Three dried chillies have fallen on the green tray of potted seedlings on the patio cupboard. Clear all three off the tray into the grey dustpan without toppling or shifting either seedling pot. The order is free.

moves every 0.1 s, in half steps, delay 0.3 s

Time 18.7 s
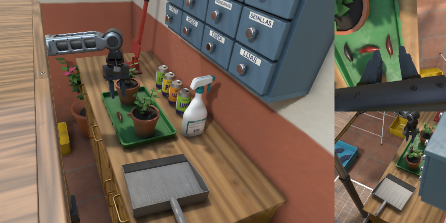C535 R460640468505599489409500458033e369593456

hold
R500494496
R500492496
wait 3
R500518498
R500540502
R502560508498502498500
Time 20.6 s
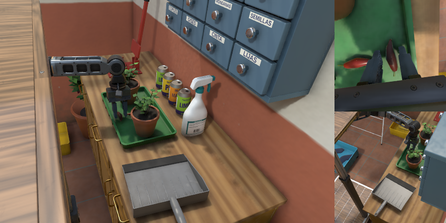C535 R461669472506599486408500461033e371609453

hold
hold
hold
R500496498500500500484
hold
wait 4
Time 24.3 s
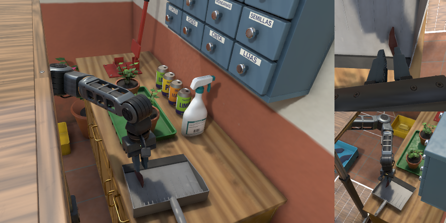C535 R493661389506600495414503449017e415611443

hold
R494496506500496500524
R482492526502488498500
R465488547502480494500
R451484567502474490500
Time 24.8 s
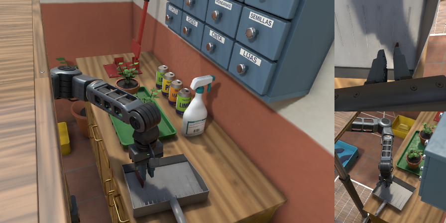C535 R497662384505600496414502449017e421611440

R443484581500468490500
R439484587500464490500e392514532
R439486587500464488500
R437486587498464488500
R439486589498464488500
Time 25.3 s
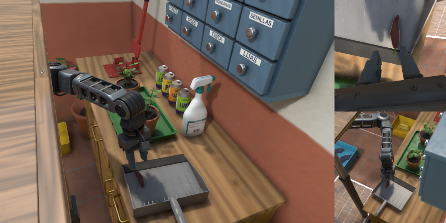C535 R485659401513599498428508431041e398612449

R441486591498464488500
R445486593496464488500e394518494
R451486595496466486500e406522487
R463486599496466486500
R476486606496466484500
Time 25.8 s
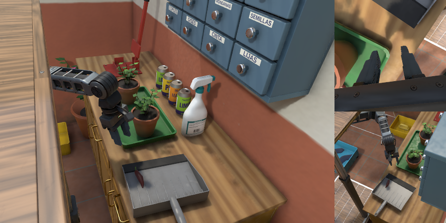C535 R470656423524597503454513412041e373614452

R490488608494468484500
R506490610494470484500
R524492606494468484500
R539494595494468484500
R549498579494470484500
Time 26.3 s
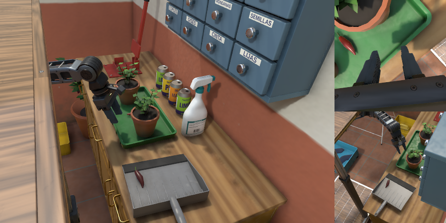C535 R462653452536593507486513402041e353619448

R553500559494474486500e544516501
R551504541494478490500
R544510527496484492500
R532512514498490494500
R516506504
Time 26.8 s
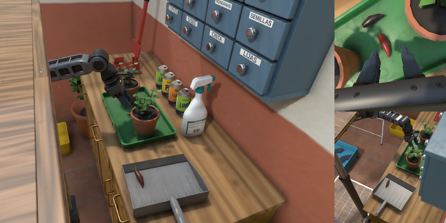C535 R472653476546588512515505401041e359621448

R504500498
hold
hold
R500516498500502500500
R498536498
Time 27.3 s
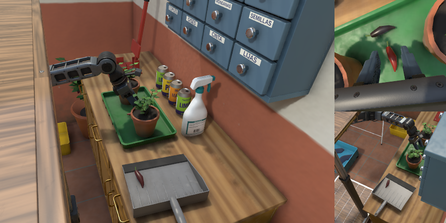C535 R478656480548587513523502403041e365623448

R498544498500502500500
R498544498500502500500
R500538498
R500526498
R500512496
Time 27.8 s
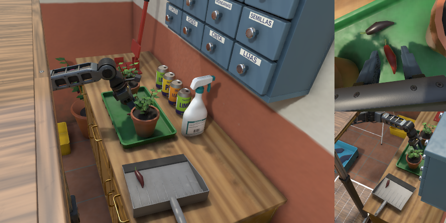C535 R478665480549587512521502402041e364628446

hold
R500498498
hold
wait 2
R500496498500500500476
hold
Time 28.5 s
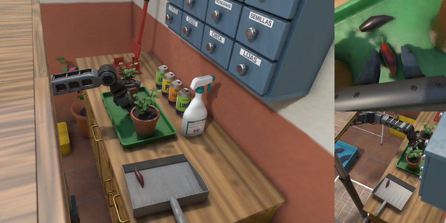C535 R478669480549587512521502402041e364630445

hold
hold
hold
hold
hold
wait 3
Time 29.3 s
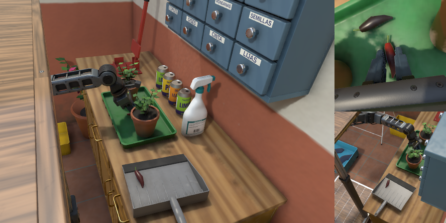C535 R478669480549587512521502402021e364630445

R494476494500502500500
R488456488
R474452476500506498500
R459460459500512498500
R447470439500518500500e444508487
R443478419500524502500e444512483
R453488405504528504500
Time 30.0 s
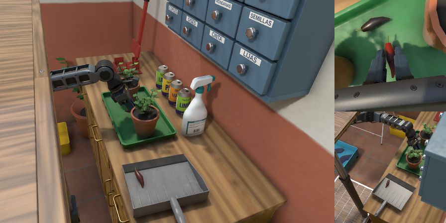C535 R475663477549586511519502402020e361628446

R470494396506530506500
R492496392506530506500
R510496392506532506500
R528498392508534506500
R542498399508532506500
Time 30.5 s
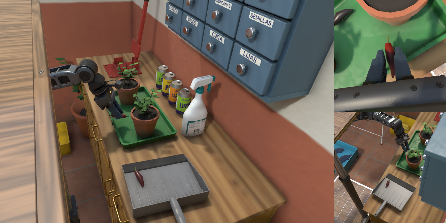C535 R463658456549587503497505400020e348629442

R553496405506532506500e574494517
R563496411504532504500
R573498419502532504500
R579498427500532506500
R585498435500530506500
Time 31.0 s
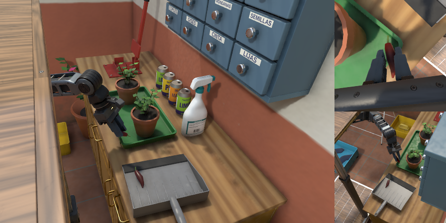C535 R471658429544590495468511406020e359627446

R587498439500530504500
R589500441498530504500
R589502443496530504500
R589504443496530504500
R587506445496530502500e599492465
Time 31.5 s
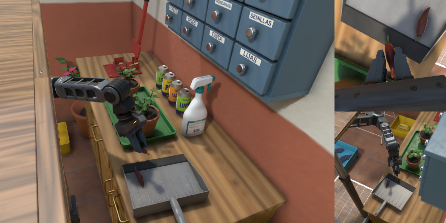C535 R492658410536592484442509419020e387622448

R579508449496526500500e585498463
R569512455496522500500e575498463
R553518465498518500500e559502467
R538528475498514500500
R522532484500508498500
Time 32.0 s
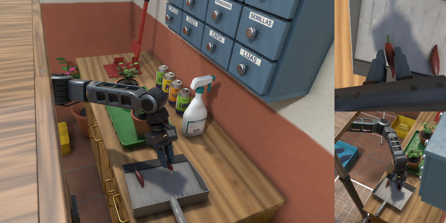C535 R516661395527592472421504438020e415618440

R510530492500504498500
R502516496
R500504498
hold
hold
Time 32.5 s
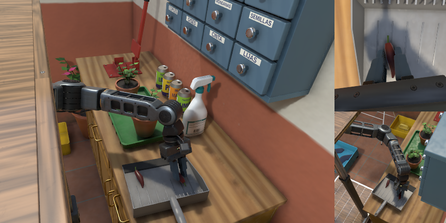C535 R525669389523592467415503448020e425621433

hold
hold
R500496498500500500518
hold
hold
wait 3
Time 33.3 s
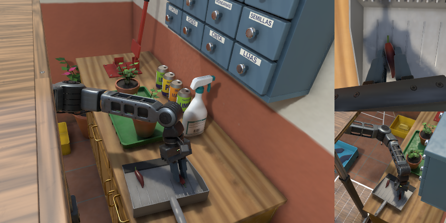C535 R525669389523592467415503448021e425621433

R498484500
R498460506502500500500
R496436522504498498500
R491420542504498496500
R487416560504498496500
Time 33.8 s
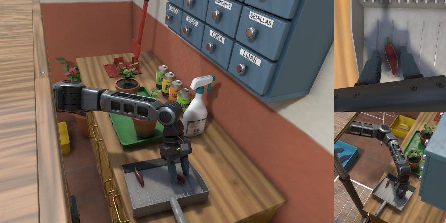C535 R525667390523592467415503448038e425620433

R487418572506498494500
R485420578506496494500
R485420580506496494500
R485422580506498494500e474462522
R485422584506498494500e474464520
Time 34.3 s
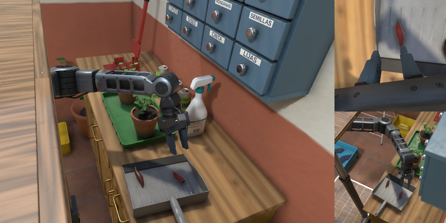C535 R522645407529592473417510446038e418607442

R483426584508496494500
R483428584508496494500
R483430588508496494500
R483436592508496494500
R481446596508498494500
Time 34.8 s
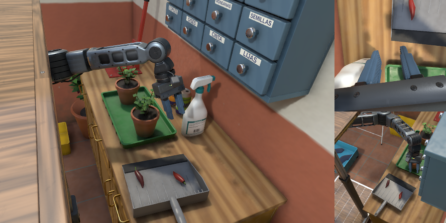C535 R519627428534592478419517444038e413598447

R479458598508498496500
R476478600508496498500
R477502598508496500500e492498504
R477530594506498504500
R475552586504498508500
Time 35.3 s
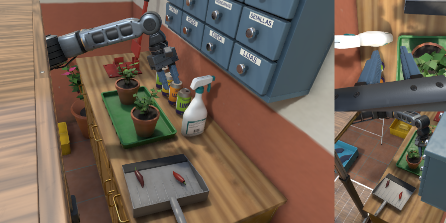C535 R514613454538591486421524443038e406588450

R469570574502496514500
R463582559500496520500
R459590545498498524500
R457590533498498524500
R458584523496498524500
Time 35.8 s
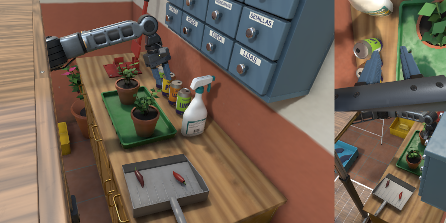C535 R505629479529595489421518442038e407590450

R464576515496498522500
R472562512498498516500
R480548508500500512500
R486532504500500508500
R496512500
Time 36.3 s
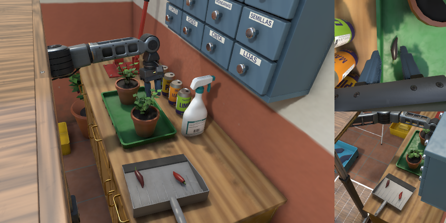C535 R496650486511598485420500440038e412595447

hold
hold
hold
R498516496
R498538496
R500548496
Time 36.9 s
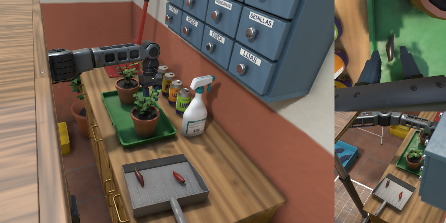C535 R494657487507599485420496440038e415597445

R500546496
R500538496
R498528498
R498514498
hold
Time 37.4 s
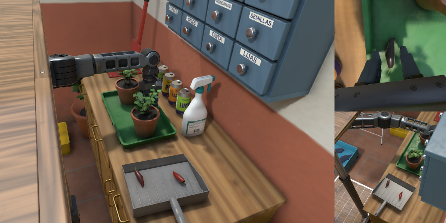C535 R494666487507599485420496440038e416602444

hold
hold
R500494498500498500480
R500492498
R500494498500500500500
hold
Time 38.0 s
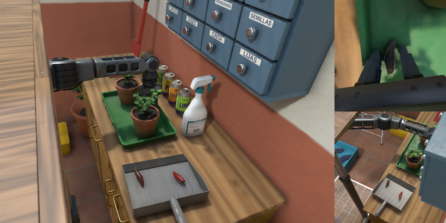C535 R494671487507599485420496440038e417604444

hold
hold
hold
hold
R502470498500500498500
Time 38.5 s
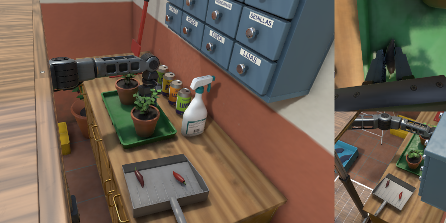C535 R494671487507599485420496440021e417604443

R508442496500500496500
R518418492500502492500
R528408486502504486500
R538398481504506482500
R544398473504508480500e486474508
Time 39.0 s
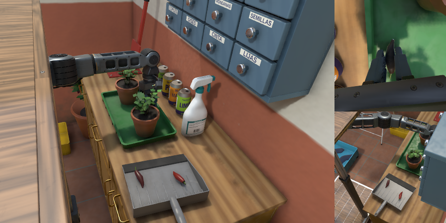C535 R496663486509598485420498440021e416602444

R547402461506510480500
R547408449508510480500
R543416435508510482500
R537428423508508486500
R533444408508508490500
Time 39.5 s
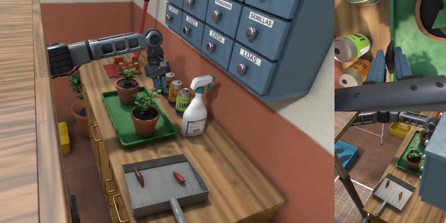C535 R507637479524596488417514446021e412593447

R530460398506508494500
R522482394504504500500
R516500392502502504500e518510492
R510518390500502508500e520516490
R506532394500500510500e524518488
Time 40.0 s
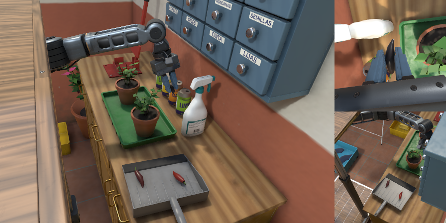C535 R516623456533594493415526454021e409589449

R500542396500498512500e522516488
R496546398500498512500e524520486
R489554402500496512500
R489556404500496514500
R489556406500498514500
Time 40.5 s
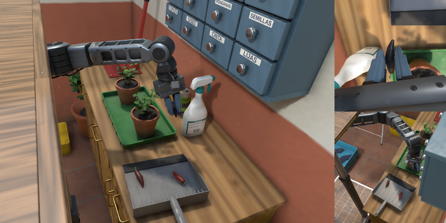C535 R517631428525597494414519454021e415592446

R487558406500498512500
R487560408500496512500
R489560410500496512500
R489560414500498512500
R489558424500498510500e532538468
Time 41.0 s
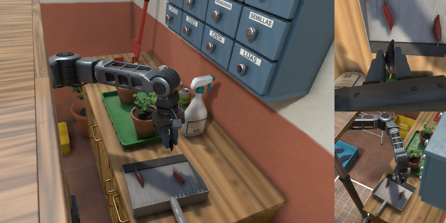C535 R514649401512599495414508450021e425600440

R491556440500498508500
R495552458500498506500
R496544476
R498534488
R498518494
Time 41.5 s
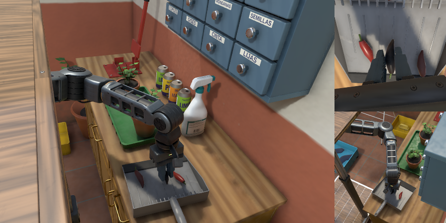C535 R512665383504600495414500449021e432609432

R500504496
hold
hold
R500496498500500500513
hold
hold
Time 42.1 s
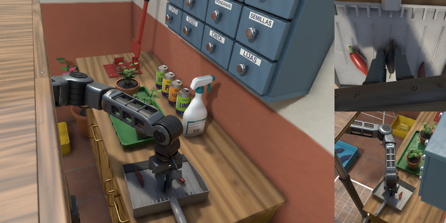C535 R512671381503600495414500448021e432612431

hold
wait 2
R498494498
R496478498
R494458496
R486444492
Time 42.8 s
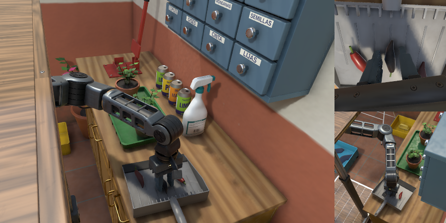C535 R512671381503600495414500448034e433612431

R474438486
R470434484
R470434484e492476512
R470440486e494478510
R474446486e496478508
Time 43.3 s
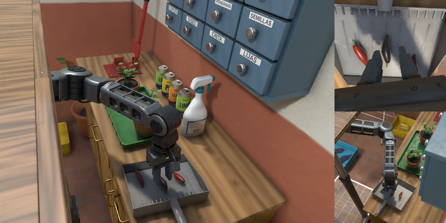C535 R509660380504600495414500448034e432606434

R478454488e498478506
R484464490e498484504
R490480494
hold
hold
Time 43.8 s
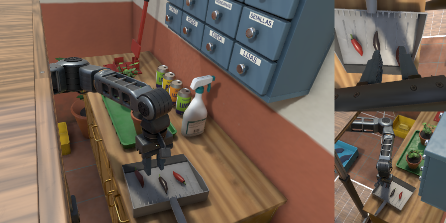C535 R501644377504600495414501448034e430599437

hold
hold
hold
R500498496
hold
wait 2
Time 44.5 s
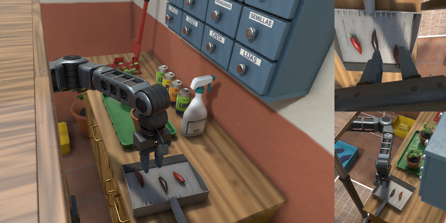C535 R500643377503600495414500448034e430599437

hold
hold
hold
hold
hold
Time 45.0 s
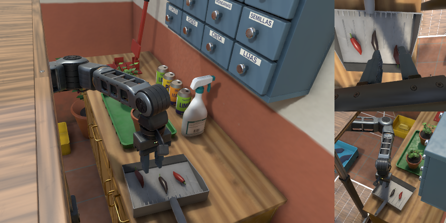C535 R500643376503600495414500448034e430599436

hold
hold
hold
hold
hold
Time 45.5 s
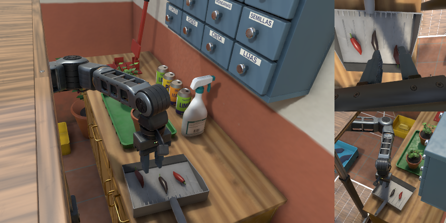C535 R500643376503600495414500448034e430599436

done
